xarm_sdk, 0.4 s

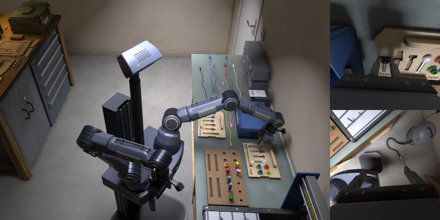R 312 -318 358, 0 0 -100, 0 -100 0, 110. L 522 482 37, -23 -12 -97, 47 -88 -1, 27. Base. Camera 685 -892 1426, -39 64 -66, 85 52 0
right.set_servo_cartesian([312.0, -317.8, 357.6, -180.0, 0.1, 0.0])
right.set_gripper_position(850)
left.set_servo_cartesian([521.6, 481.8, 36.8, -179.6, 15.0, 28.0])
left.set_gripper_position(208)
base.move(0.0, 0.0, 0.0)

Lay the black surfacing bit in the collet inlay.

right.set_servo_cartesian([312.1, -317.7, 357.7, -180.0, 0.1, 0.0])
left.set_servo_cartesian([523.1, 482.3, 32.7, -179.5, 14.6, 28.0])
left.set_gripper_position(324)
